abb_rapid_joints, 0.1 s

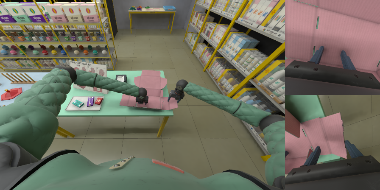R joints 49 48 -71 106 64 -81 54, 694 -225 69, 0 8 -100, -1 -100 -8, 80. L joints 74 32 -112 106 53 -64 86, 674 65 16, 21 0 -98, -2 -100 0, 56. Torso joints 819. Base. Head 6 50. Camera 139 8 793, 63 7 -77, 10 -99 0
T_ROB_R: MoveAbsJ [48.8,48.4,-70.7,105.8,63.6,-80.9,54.3], vmax, fine, tool0;
T_ROB_R: g_MoveTo 80.1;
T_ROB_L: MoveAbsJ [74.4,32.4,-112.5,106.1,52.9,-63.8,86.3], vmax, fine, tool0;
T_ROB_L: g_MoveTo 55.7;
Set_torso [818.9];
Set_base [0.0,0.0,0.0];
Set_head [5.9,49.9];

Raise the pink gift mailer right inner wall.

T_ROB_R: MoveAbsJ [45.5,50.5,-69.0,103.4,66.5,-74.0,49.0], vmax, fine, tool0;
T_ROB_L: MoveAbsJ [73.8,32.0,-112.8,105.3,52.4,-63.0,85.9], vmax, fine, tool0;
T_ROB_L: g_MoveTo 56.4;
Set_torso [818.0];
Set_base [0.1,0.1,0.0];
